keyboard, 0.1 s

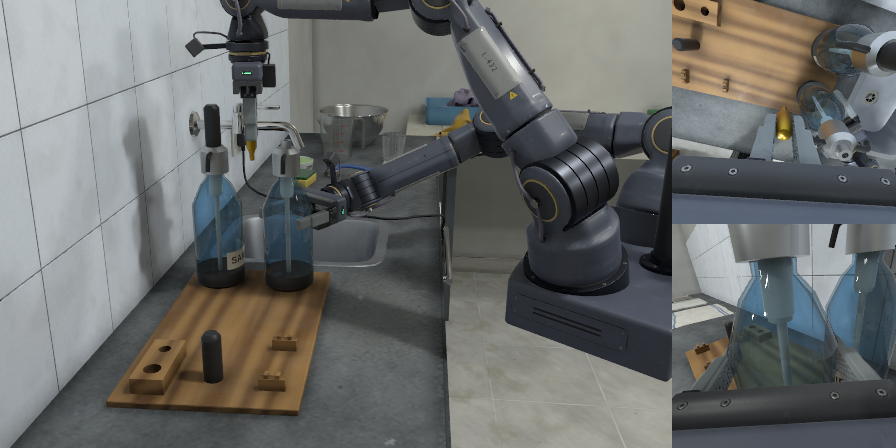R -102 435 1301, -69 2 -72, -72 1 69, 95. L -145 251 1212, 0 100 0, -7 0 100, 17. Base. Camera 587, 0 33 95, 100 0 0

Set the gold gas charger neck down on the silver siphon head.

R> x15 L> d11 r6 w21 q9 x6
